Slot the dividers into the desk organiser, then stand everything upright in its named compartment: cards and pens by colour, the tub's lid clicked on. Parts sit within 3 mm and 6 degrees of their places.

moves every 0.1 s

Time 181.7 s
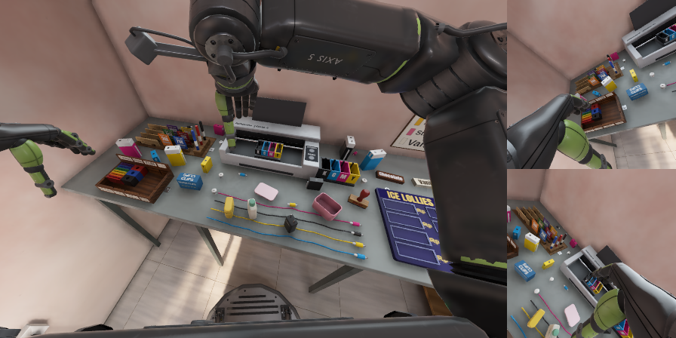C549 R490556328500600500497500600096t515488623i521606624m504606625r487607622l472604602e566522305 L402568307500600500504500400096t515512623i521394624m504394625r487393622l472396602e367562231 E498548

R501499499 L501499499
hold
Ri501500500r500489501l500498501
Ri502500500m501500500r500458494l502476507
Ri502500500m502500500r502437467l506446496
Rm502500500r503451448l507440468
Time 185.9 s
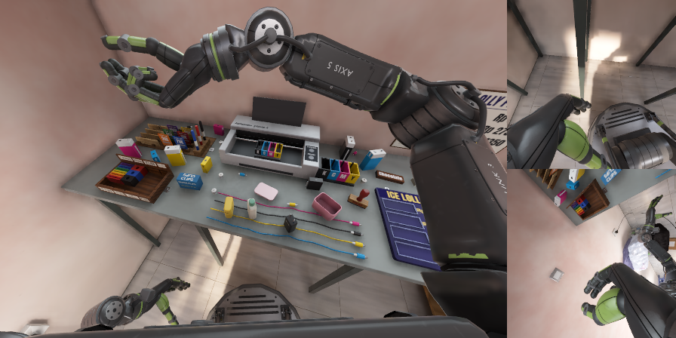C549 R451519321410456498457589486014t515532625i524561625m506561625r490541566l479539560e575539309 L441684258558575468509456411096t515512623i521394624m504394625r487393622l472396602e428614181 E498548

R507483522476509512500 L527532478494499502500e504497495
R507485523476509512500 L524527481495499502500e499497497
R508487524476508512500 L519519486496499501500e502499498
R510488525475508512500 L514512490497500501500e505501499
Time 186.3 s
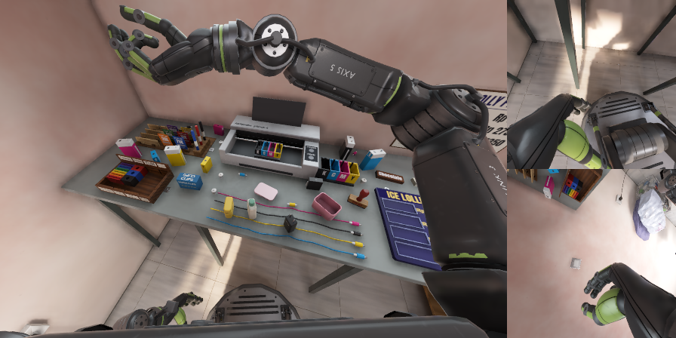C549 R454512331421445527439570464014t515532625i524561625m506561625r490541566l479539560e576540309 L451696250557574463512449415096t515512623i521394624m504394625r487393622l472396602e429613180 E498548

R512491527475509512500 L508506495
R512492527476509512500
R513494527476508513500
R514497528476508513500
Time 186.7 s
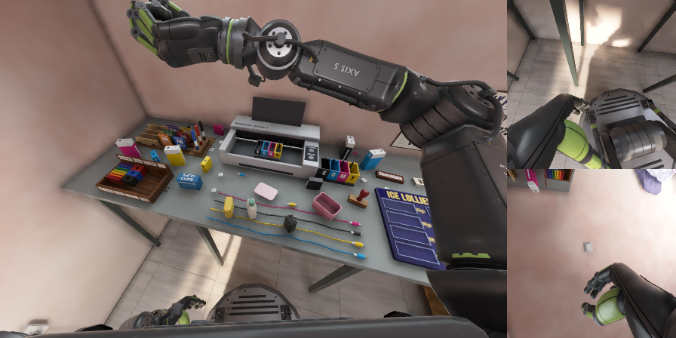C549 R458509343434446553424545453014t515532625i524561625m506561626r490541566l479539560e579538308 L452698248556574462512448415096t515512623i521394624m504394625r487393622l472396602e430613179 E498548

R516500529476508513500
R517501529476509513500
R518503529476509513500
R519505528476509513500
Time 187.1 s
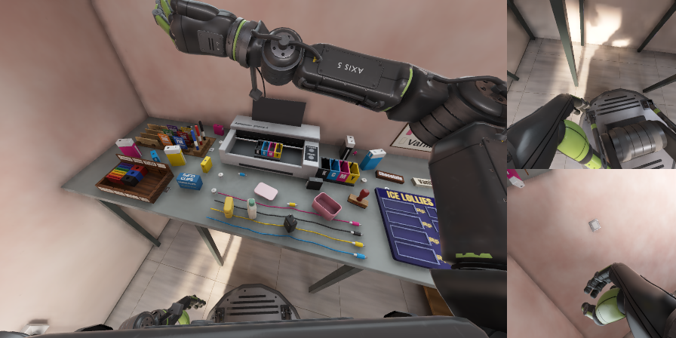C549 R467510358455461580412507454014t515532625i524561625m506561626r490541566l479539560e581536307 L452698248556574462512448415096t515512623i521394624m504394625r487393622l472396602e430613179 E498548

R520508527476509513500 L500499500
R521510527477509513500
R521513526477509514500
R522515525477510514500
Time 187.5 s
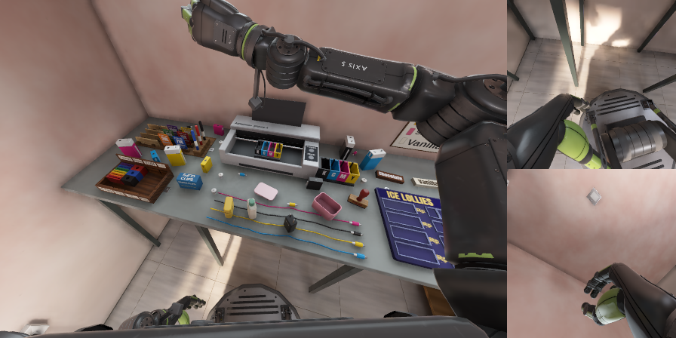C549 R476515370472485595408474469014t515532625i524561625m506561626r490541566l479539560e583536306 L452698249556574462512448415096t515512623i521394624m504394625r487393622l472396602e430613179 E498548

R523517524477510514500
R524517522478510514500
R524520521478511515500r500499500
R524522519478512515500
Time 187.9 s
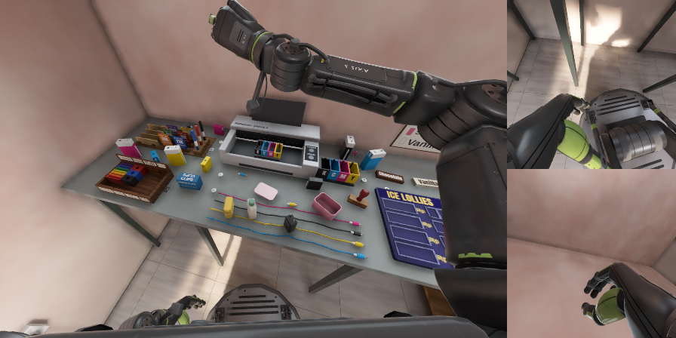C549 R487525380487513598414448496014t515532625i524561625m506561626r490541566l479539560e584538306 L452698248556574462512448415096t515512623i521394624m504394625r487393622l472396602e430613179 E498548

R524525517478512514500
R525525515479512514500
R526527514479513514500
R526528512480514514500
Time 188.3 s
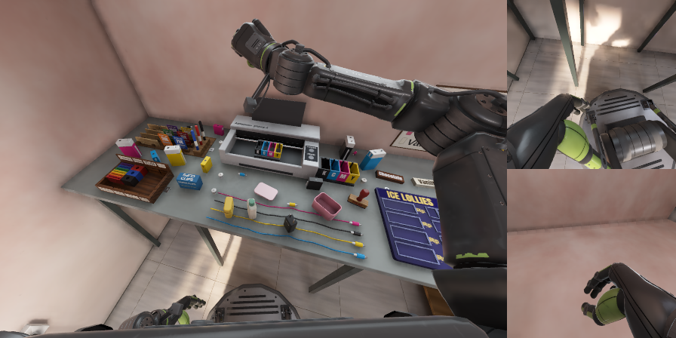C549 R498537387499543590430435529014t515532625i524561625m506561626r490540566l479539560e586541306 L452698248556574462512448415096t515512623i521394624m504394625r487393622l472396602e430613179 E498548

R526529509480514514500e503507500
R526530506480515514500e504505499
R526531504480516514500
R526532501480516513500
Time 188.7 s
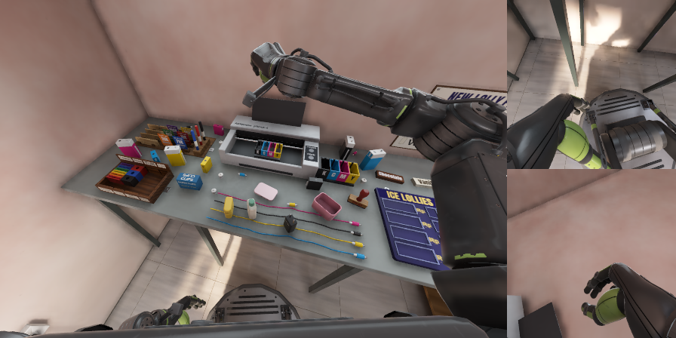C549 R510552389505568573454436562014t515532625i524561625m506561626r490540566l479539560e587545306 L452698248556574462512448415096t515512623i521394624m504394625r487393622l472396602e430613179 E498548

R526532499481517513500
R526532496481518512500
R526532493481519511500e503507499
R525532490482519511500e503506499
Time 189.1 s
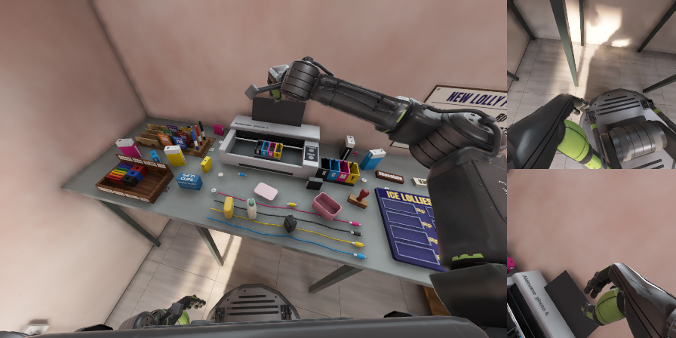C549 R520565387507585553481449584014t515532625i524561625m506561626r490540566l479539560e589549305 L452698248556574462512448415096t515512623i521394624m504394625r487393622l472396602e430613179 E498548

R525532487482520510500e503508499
R524531485482520509500e503509499
R524530483482521508500e503507499 Le500500501
R524528481483521507500
